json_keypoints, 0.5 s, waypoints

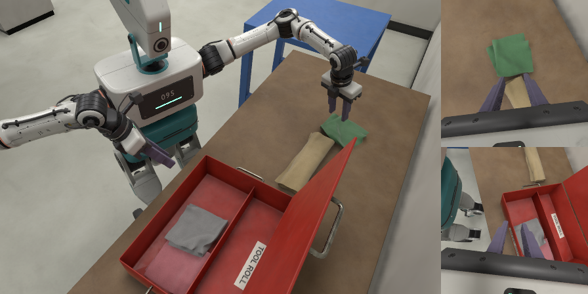R 349 -123 228, 19 49 -85, 98 -7 18, 33. L 472 514 148, 8 27 -96, 100 -5 7, 47. Base. Camera 864 -315 904, -52 39 -76, 59 81 1
{"right": {"points": [326.2, -182.7, 330.1, 322.8, -121.6, 223.5, 375.0, -125.1, 233.1]}, "left": {"points": [462.3, 481.9, 263.6, 505.1, 512.9, 150.7, 438.2, 516.0, 146.2]}, "base": [0.0, 0.0, 0.000]}

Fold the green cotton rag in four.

{"right": {"points": [329.0, -177.1, 330.0, 324.7, -116.0, 223.5, 377.0, -118.6, 233.1]}, "left": {"points": [444.0, 499.6, 263.9, 485.3, 531.2, 150.7, 418.4, 531.6, 146.2]}, "base": [0.0, 0.0, -0.020]}
